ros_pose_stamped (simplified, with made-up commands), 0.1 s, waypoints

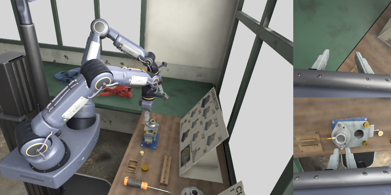R 425 178 124, 0 0 -100, -1 -100 0, 15. L 447 455 159, 32 21 -93, 55 -84 0, 63. Base. Camera 564 -691 757, -14 85 -50, 98 20 5
right_pose: {position: {x: 0.4251, y: 0.1780, z: 0.1240}, orientation: {x: -1.000, y: 0.007, z: 0.001, w: 0.000}}
right_gripper: {position: 0.0153}
left_pose: {position: {x: 0.4469, y: 0.4548, z: 0.1585}, orientation: {x: -0.940, y: -0.280, z: -0.184, w: 0.054}}
left_gripper: {position: 0.0625}
base: {forward: 0.0000, left: 0.0000, turn_left: 0.000}

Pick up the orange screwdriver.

right_pose: {position: {x: 0.4253, y: 0.1724, z: 0.1462}, orientation: {x: -1.000, y: 0.010, z: -0.001, w: 0.000}}
left_pose: {position: {x: 0.4472, y: 0.4548, z: 0.1587}, orientation: {x: -0.940, y: -0.280, z: -0.184, w: 0.054}}
base: {forward: 0.0002, left: 0.0005, turn_left: 0.000}
